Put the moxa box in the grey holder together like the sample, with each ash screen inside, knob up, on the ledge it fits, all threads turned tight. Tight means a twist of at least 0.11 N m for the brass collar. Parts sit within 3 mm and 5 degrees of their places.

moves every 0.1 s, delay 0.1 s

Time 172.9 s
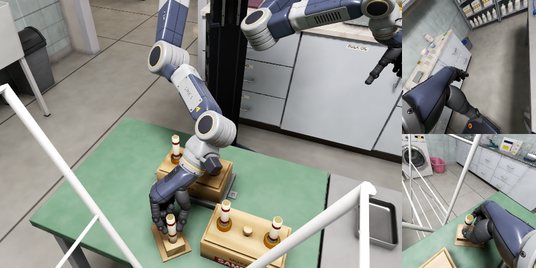C542 R484650341507590458402500482006t515532624i516561625m507544573r490540565l479539559e477602440 L624607428498600496406497466096t515512623i521394624m504394625r487393622l472396602e542589463

R500499501m500500497r500500497l501500497
Rm500500497
Rm500500497r500500497
Rm500500497r500500497l500500498
hold
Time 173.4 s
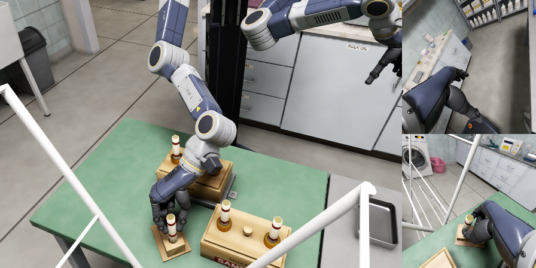C542 R484650341507590458402500482005t515532624i516561625m507544567r490540560l479539554e477602440 L624607428498600496406497466096t515512623i521394624m504394625r487393622l472396602e542589463

Rm500500497r500501498l500501498
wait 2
R500494502m500501498r499501499l500501499
R500485502
R501475502
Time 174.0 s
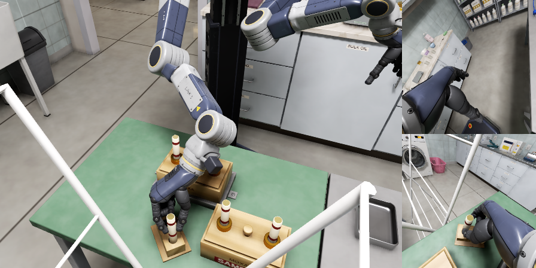C542 R484649341507590458402500482006t515532624i516561625m507545564r490541558l479541552e477602440 L624607428498600496406497466096t515512623i521394624m504394625r487393622l472396602e542589463

R502466504r500501499e493493496
R506463512500498500500
R512466522500495500500
R518474533500492500500
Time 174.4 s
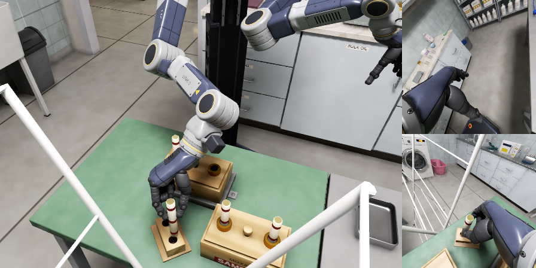C542 R486635344509590458402500480006t515532624i516561625m507545563r490542557l479541552e473603441 L624607428498600496406497466096t515512623i521394624m504394625r487393622l472396602e542589463

R522480540500491500500
R524485544500490500500
R525489546500490500500
R526493546501489500500e496516519
